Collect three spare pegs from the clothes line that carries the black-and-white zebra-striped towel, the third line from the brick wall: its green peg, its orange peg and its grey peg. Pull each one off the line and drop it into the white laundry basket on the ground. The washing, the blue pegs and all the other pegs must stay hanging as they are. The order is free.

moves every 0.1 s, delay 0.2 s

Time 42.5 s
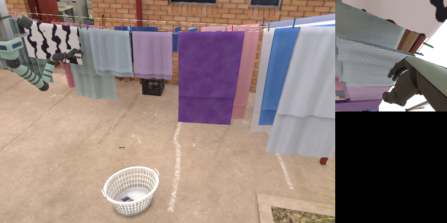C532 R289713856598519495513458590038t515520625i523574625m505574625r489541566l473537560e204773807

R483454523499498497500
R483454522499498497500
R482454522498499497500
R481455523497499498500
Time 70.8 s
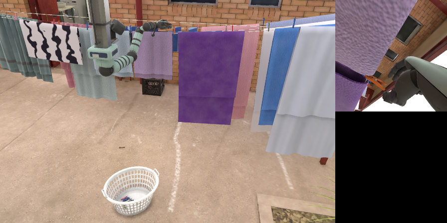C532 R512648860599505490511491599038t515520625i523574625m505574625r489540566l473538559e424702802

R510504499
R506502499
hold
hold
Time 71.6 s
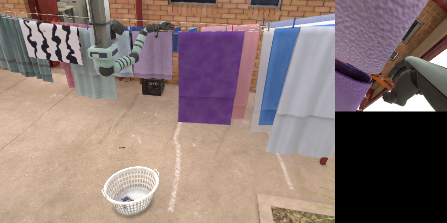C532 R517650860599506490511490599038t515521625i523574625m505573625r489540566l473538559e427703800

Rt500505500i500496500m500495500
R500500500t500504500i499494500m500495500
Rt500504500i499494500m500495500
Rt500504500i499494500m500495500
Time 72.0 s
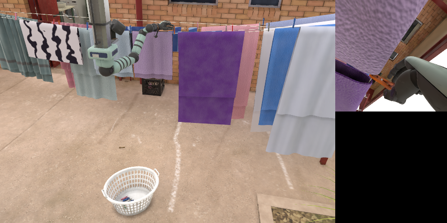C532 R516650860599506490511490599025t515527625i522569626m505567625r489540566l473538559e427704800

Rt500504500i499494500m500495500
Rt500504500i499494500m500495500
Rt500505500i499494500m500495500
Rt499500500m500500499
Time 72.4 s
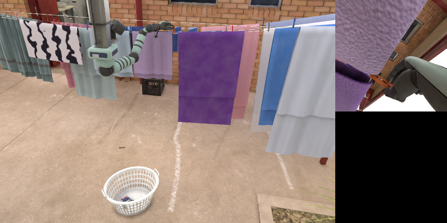C532 R516650860599506490511490599015t515531625i522561626m505561626r489540566l473538559e427704800

Rt501514495i499492497m500494497r500501499
Rt503528488i499486494m500488494r500500497l500500498
Rt505538481i498481491m500483491
Rt505535483r500500497l500500497
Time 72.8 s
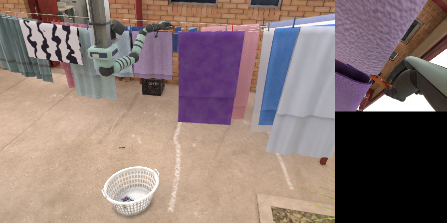C532 R516650860599506490511490599010t515533624i521559626m505559625r489540565l473538559e427704800

Rt505530485i498480491m500486493r500500497
Rt504521491i499484494m500490496r500500497l500500498
Rt503518493i499486495m500492497r500500497l500500498
Rt504519492r500501497l500500498
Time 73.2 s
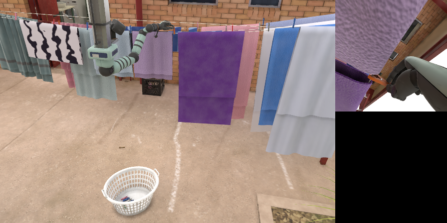C532 R516650860599506490511490599001t514539622i521556625m505555623r489540561l473538556e427704800

Rr500501497l500501498
Rt503521491i499491496m500487493l500501498
Rr500501498l500501498
Rr500501499
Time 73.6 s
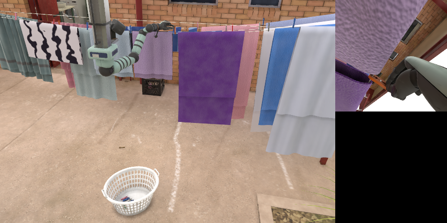C532 R516650860599506490511490599000t515541622i521550623m505557625r488541557l473539553e427704800

Rt502512495i500500499m500493496r500500502l500500501
Rt501493501i501513502m500506499r500499505l500499505
Rt500480502i502521502m500515500r500499508l500499507
Ri501516501m500516501r500499508
Ri501512501l500500503
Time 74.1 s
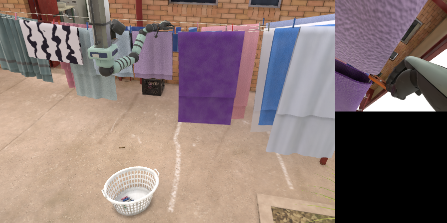C532 R516650860599506490511490599004t516539622i521557624m505559624r489541560l473538555e427704800

Rr500500502
Rt500498500
hold
hold
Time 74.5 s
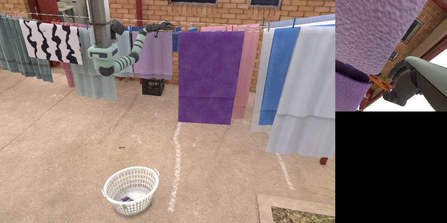C532 R516650860599506490511490599037t515521624i523573626m505573625r489540566l473538559e427704800

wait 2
R503500499
R507500498
R508500498
R506500498
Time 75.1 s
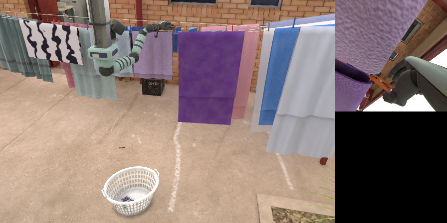C532 R518650860599506490511490599037t515521624i523573626m505573625r489540566l473538559e428703800

hold
hold
hold
Rt500504500i500496500m500497500
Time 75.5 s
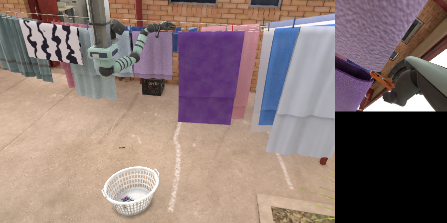C532 R519650859599506490511490599037t515521624i523573626m505573625r489540566l473538559e429703799

Rt500506500i499494500m500495500
Ri499494500
Rt500505500i499494500m500495500
Rt500504500i499494500m500495500
Rt500504500i499494500m500495500
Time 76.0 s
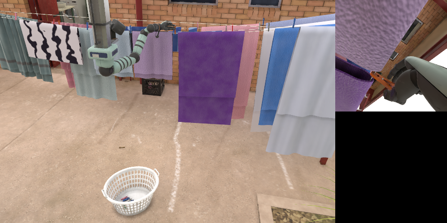C532 R519650859599506490511490599027t515526624i522567626m505569625r489540566l473538559e429703799

Rt500504500i499493499m500495500
Rt500504500i499493499m500495500
Rt500502500i500498500m500495500
Rt500499500m500495500
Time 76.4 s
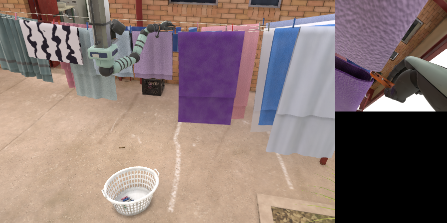C532 R519650859599506490511490599015t515531625i522560626m505562625r489540566l473538559e429703799

Rm500495500
Rt501516495i499492497m500495497r500500499l500500499
Rt503531488i499485494m500490494r500500497l500500497
Rt505540481i498481492m500485491
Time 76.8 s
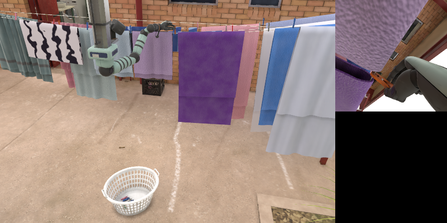C532 R519650859599506490511490599014t515529625i521559626m505557626r489540566l473538559e429703799

Rt505537482r500500497l500500498
Rt505530485i498480491m500486492r500500497l500500498
Rt506528486i498480491l500500498
Rt506525488i498482492m500487494r500500497l500500498
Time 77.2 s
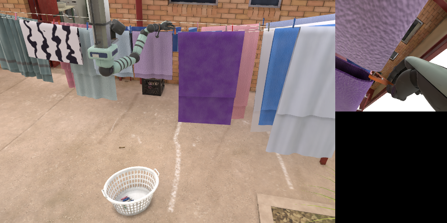C532 R519650859599506490511490599001t514540622i521557625m505555623r489540563l473538556e429703799

Rt505519492i499486494m500491496l500501498
R500497500m500492496r500501497l500501498
R500493499r500501497l500501498
R500488498l500501498
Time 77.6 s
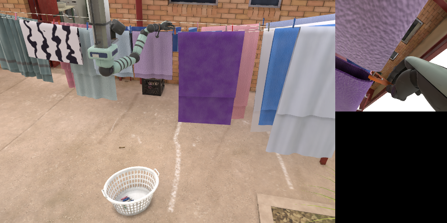C532 R519650859599506490511490599002t514538623i521556625m505554624r489540559l473538554e429703799

R499485498
R499485497t505521491r500501499l500501499
R499488495
R499495492501501500500
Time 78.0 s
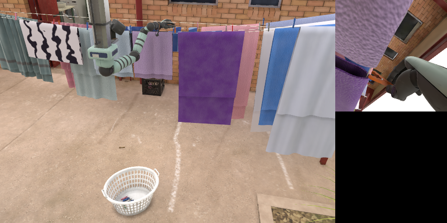C532 R519644858599506490511490599002t514538623i521556625m505555624r488541557l472540551e429698799

R499500489
R498506485502502500500
R498511479503503500500
R497517474504504500500
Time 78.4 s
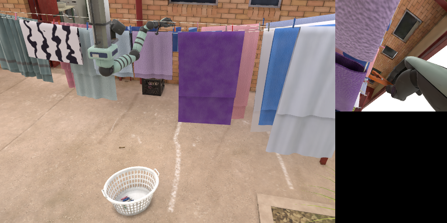C532 R519643854599506489512488599002t514538623i521556625m505555624r488542556l472540551e429700799

R497524467505504500500t505522490i499485494m500491495r500501500
R496531464506504501500t506526488i499483493m500489494
R495536463506505501500t506529486i498481491m500488493
R495539464506505501500t506530485m500487493
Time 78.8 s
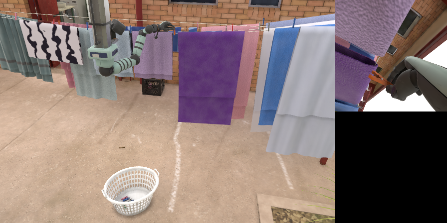C532 R517651841599507484517481597002t514538623i521556625m505554624r488543556l472540551e430715797

R495542465506505502500t507532484i498479490m500486493
R496544467505505502500
R496545469504505502500
R496545469504505502500
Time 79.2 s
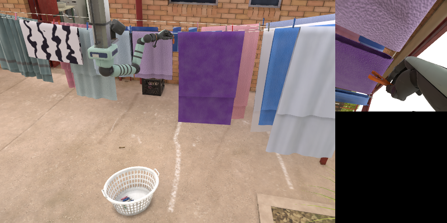C532 R515669825597511479523473593001t514538623i521555625m505554624r488543556l472540551e428735791

R496545470504505502500
R496545472504505503500
R496545472503505503500t506529486i498481491m500488493
R496546472503505503500t506524490i499484493m500491495
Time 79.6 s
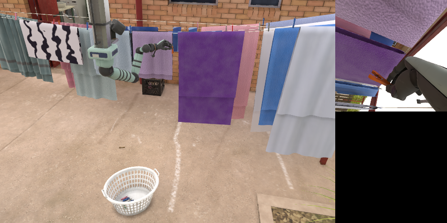C532 R513689812595515473530468590001t514538623i521555625m505553624r488543556l472540551e424753782

R495546472503504504500t506522491m500492496
R495546473503504504500
R495546473502504504500
R494546472502504504500
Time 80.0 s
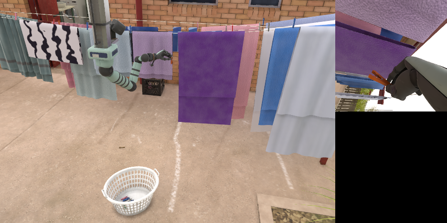C532 R511710799592521468537466586002t515537624i521555625m505553624r488543556l472540551e419769769

R493545472502504505500
R492545473502504505500
R493545473502504505500
R492545471502505506500
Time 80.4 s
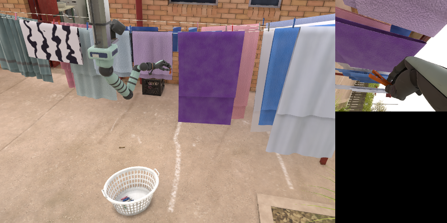C532 R508730786589529464545466583002t515537624i521555625m505553624r488543556l472540551e411781755

R492544471502505506500
R491544472502504506500
R490544471501504506500
R490544471501505506500
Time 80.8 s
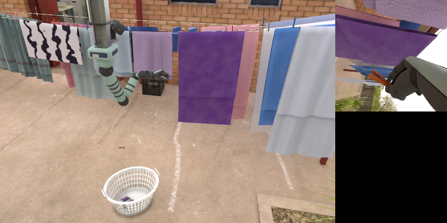C532 R505751774583537459553467578002t515537624i521555625m505553624r488543556l472540551e401789740

R490544471502505506500
R490543471502505506500
R489543471501505506500
R488543471501505506500t504524490
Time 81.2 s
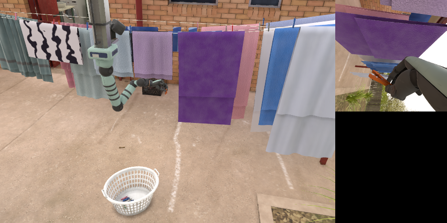C532 R500770760577546455561471574002t515537624i521555625m505553624r488543556l472540551e391793726

R488543471502505506500
R488543471502505506500
R487543472502505507500
R487543472501506507500
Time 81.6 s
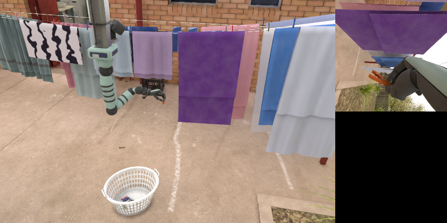C532 R495790747568553450569475568002t515537624i521555625m505553624r488543556l472540551e380793714

R487543472501506506500
R486543471502506506500
R485543471502506506500
R485542472501506506500
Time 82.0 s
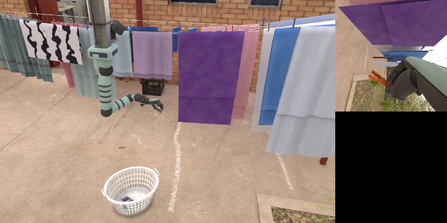C532 R489810734558561446577481561002t515537624i521555625m505553624r488543556l472540551e370792707

R484542472501506506500
R484542472501506506500
R484542472501507506500
R483542472502507506500
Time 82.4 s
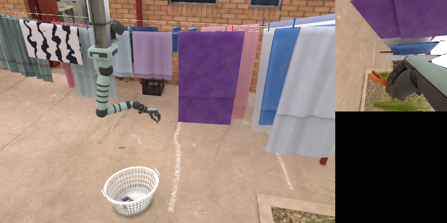C532 R482829721547567442584487553002t515537624i521555625m505553624r488543556l472540551e362790705

R482542472502507506500
R481542472501507506500
R482541472501507506500
R482541472502507506500
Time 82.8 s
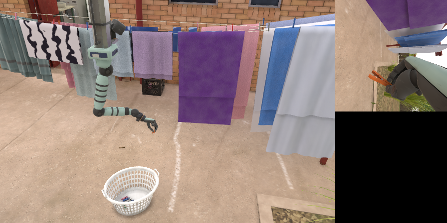C532 R473848708534572439590494543002t515537624i521555625m505553624r488543556l472540551e357789707

R482541473502507506500t505525489i499483493
R482541473502507506500t505527488i499482492m500491495
R482542473502507506500t506530485i498481491m500489494
R480543473502508506500t507533483i498479490m500488493
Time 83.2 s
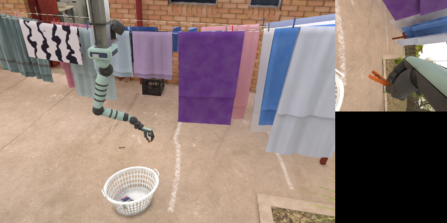C532 R465867696520576438594502533002t515537624i521555625m505553624r488543556l472540551e357790714

R481542474502508506500
R481542474502508506500
R481542474503508506500
R481541475503508506500
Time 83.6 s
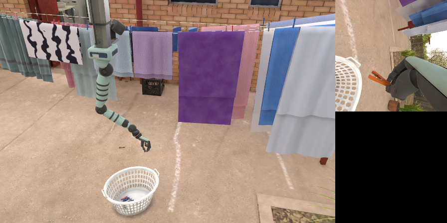C532 R456886684506579439597510522001t514538623i521555625m505553624r488543556l472540551e365792719

R481538476503507506500
R482532479503506505500
R484525483503506504500
R489518488502504504500
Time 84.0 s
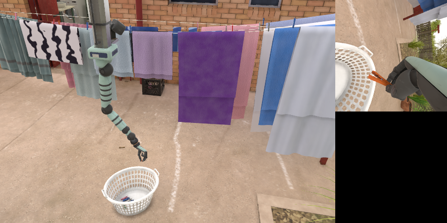C532 R447904673492581442598518511001t514538623i521555625m505553624r488543556l472540551e378793719

R493512492501503503500t506529486i498480490m500490495
R496506495t506526488i499482491m500491495
Rt506522491i499484493m500493497
hold
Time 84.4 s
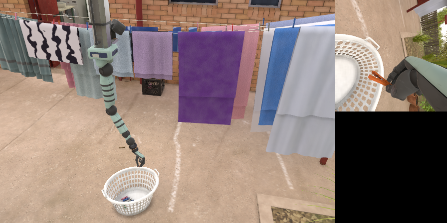C532 R442911668484582445597523506001t514538623i521555625m505553624r488543556l472540551e384793716

hold
R500500500
hold
Rt503517494i499488495m500495497
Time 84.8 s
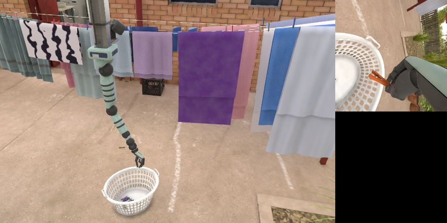C532 R442911668484582445597523506003t515537624i521555625m505554624r488543556l472540551e384793716

Rt501505499i500496499m500498500
Rt500501500i500501500m500501500
Rt500503499
Rt500505498i500499499m500498498
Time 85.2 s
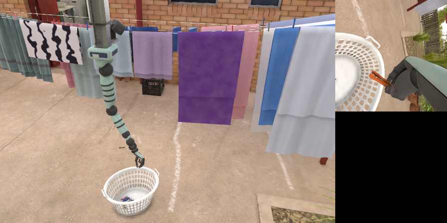C532 R442911668484582445597523506012t515530626i521557626m505557626r488543556l472540551e384793716

Rt500504498i500499499
Rt500503498i500501499m500500498
Rt500499498i501506499m500505498r500499503l500499503
Rt500495499i501511499m500510499r500498506l500499504
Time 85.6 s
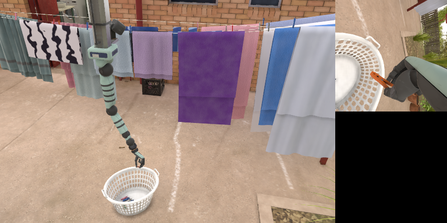C532 R442911668484582445597523506014t515529625i521559626m505559626r488543556l472540551e384793716

Rt500490500i501513500m500515500r500497507l500499504
Rm500511501r500498506l500499504
Rt500495501m500505501r500499504l500499504
hold
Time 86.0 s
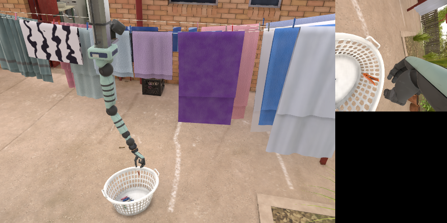C532 R442911668484582445597523506033t515523624i523571625m505571624r489540562l473539555e384793716

Rl500499502
Rr500500501
hold
hold
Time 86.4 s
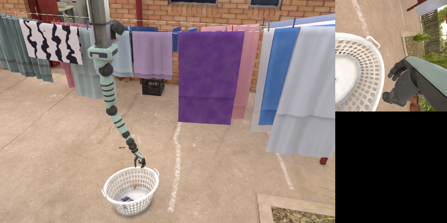C532 R442911668484582445597523506039t515520625i523574625m505574625r489540565l473538559e384793716

hold
hold
B501496500
B502490500
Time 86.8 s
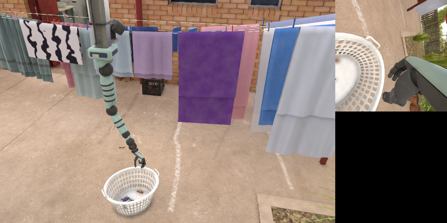C532 R442911668484582445597523506039t515520625i523574625m505574625r489540566l473537559e384793716

B503483500
B504477500
B505471500
B506465500
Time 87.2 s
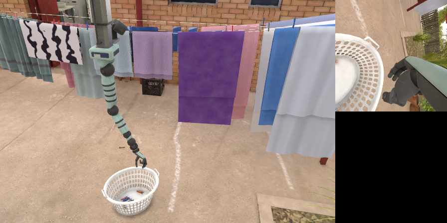C532 R447911667484582445597523506039t515520625i523574625m505574625r489540566l473537559e391793716

B507459500
B508454500
B509449500
B510444500
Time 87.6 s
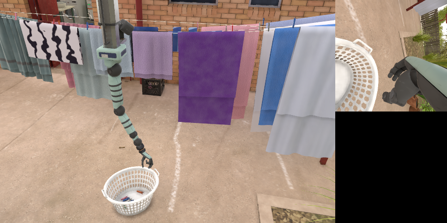C532 R464911667484582445597523506039t515520625i523574625m505574625r489540566l473537559e409793715

B510441500
B511438500
B511435500
B512433500
